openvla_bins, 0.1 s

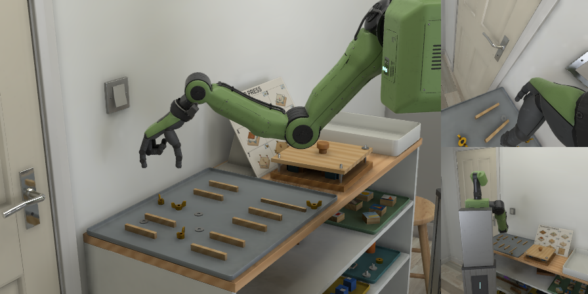R -154 42 1724, 4 95 31, -99 0 12, 51, tips 15 2 124, 15 92 125, 6 44 74, -10 40 66. Base. Camera 766, -2 -95 -31

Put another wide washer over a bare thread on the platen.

128 135 130 128 128 128 135 128 128 128 128 128 128 128 128 128 128 128 128 128 128 128
